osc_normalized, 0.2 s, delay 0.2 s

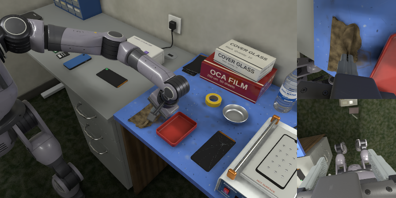R 403 11 392, 0 0 -100, 0 -100 0, 94. L 383 496 29, -47 -1 -88, 88 0 -47, 2. Camera 798 97 667, -53 48 -70, 70 71 -5

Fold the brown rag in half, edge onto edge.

[0.000, 0.000, 0.000, 0.000, 0.000, 0.000, -1.00, 0.000, 0.000, 0.000, 0.000, 0.000, 0.000, 0.45]
